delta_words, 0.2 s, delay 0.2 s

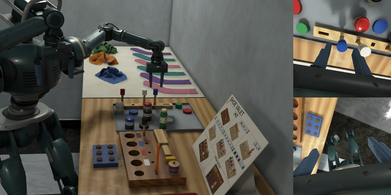R -293 461 1233, 0 100 0, -75 0 -66, 110. L 90 717 1892, 2 100 -8, -99 1 -14, 46. Base. Camera 859, 2 39 92, 100 -5 0

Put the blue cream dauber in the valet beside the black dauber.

L left 1 down 37 tipaway 0 B500500500
